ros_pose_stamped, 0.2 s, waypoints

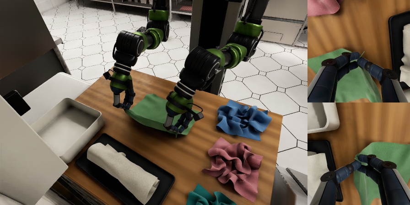R 618 -117 85, 11 0 -99, -99 3 -11, 0, tips 0 -3 141, 12 7 144, -12 2 143. L 623 106 85, 11 0 -99, 89 -44 10, 0, tips 0 6 142, 12 -6 144, -12 -7 144. Base. Camera 960 251 600, -57 -39 -72, -50 87 -7
right_pose: {position: {x: 0.6180, y: -0.1173, z: 0.0850}, orientation: {x: -0.695, y: 0.717, z: -0.038, w: 0.041}}
right_gripper: {position: 0.0000}
right_thumb: {thumb_x: 0.0000, thumb_y: -0.0035, thumb_z: 0.1409}
right_index: {index_x: 0.0115, index_y: 0.0069, index_z: 0.1442}
right_middle: {middle_x: -0.0115, middle_y: 0.0016, middle_z: 0.1426}
left_pose: {position: {x: 0.6232, y: 0.1060, z: 0.0850}, orientation: {x: 0.847, y: 0.529, z: 0.046, w: 0.029}}
left_gripper: {position: 0.0000}
left_thumb: {thumb_x: 0.0000, thumb_y: 0.0057, thumb_z: 0.1416}
left_index: {index_x: 0.0115, index_y: -0.0062, index_z: 0.1443}
left_middle: {middle_x: -0.0115, middle_y: -0.0071, middle_z: 0.1441}
base: {forward: 0.0000, left: 0.0000, turn_left: 0.000}

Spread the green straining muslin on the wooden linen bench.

right_pose: {position: {x: 0.5825, y: -0.1147, z: 0.0945}, orientation: {x: -0.693, y: 0.715, z: -0.061, w: 0.067}}
right_thumb: {thumb_x: 0.0000, thumb_y: 0.0124, thumb_z: 0.1313}
right_index: {index_x: 0.0115, index_y: -0.0089, index_z: 0.1368}
right_middle: {middle_x: -0.0115, middle_y: -0.0086, middle_z: 0.1374}
left_pose: {position: {x: 0.5878, y: 0.1086, z: 0.0945}, orientation: {x: 0.849, y: 0.520, z: 0.078, w: 0.050}}
left_thumb: {thumb_x: 0.0000, thumb_y: -0.0117, thumb_z: 0.1318}
left_index: {index_x: 0.0115, index_y: 0.0080, index_z: 0.1371}
left_middle: {middle_x: -0.0115, middle_y: 0.0078, middle_z: 0.1371}
base: {forward: 0.0001, left: -0.0001, turn_left: 0.000}
